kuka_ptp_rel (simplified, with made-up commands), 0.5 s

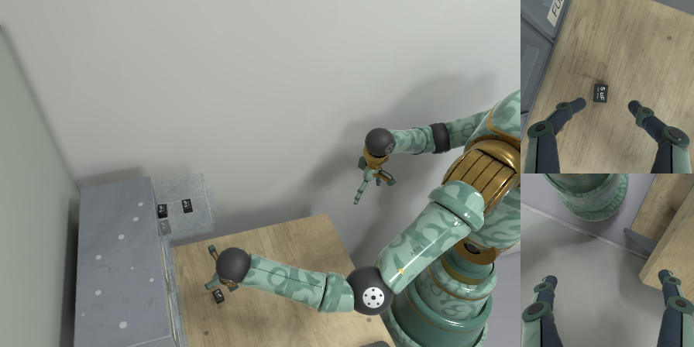R joints 47 1 -67 104 -134 115 173, 279 87 98, -3 0 -100, 0 100 0, 83, tips 0 -50 96, 0 49 97. L joints 8 53 27 68 61 -81 45, 342 536 85, 40 -8 -91, -19 -98 0, 36, tips 0 24 96, 0 -23 97. Torso joints 372. Camera -61 791 893, 52 -48 -71, -68 -74 0

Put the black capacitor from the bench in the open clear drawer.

L: PTP_REL {A1 3.73, A2 0.80, A3 -1.38, A4 -7.14, A5 2.07, A6 -0.01, A7 -5.05}
L: GRIP(35.8)
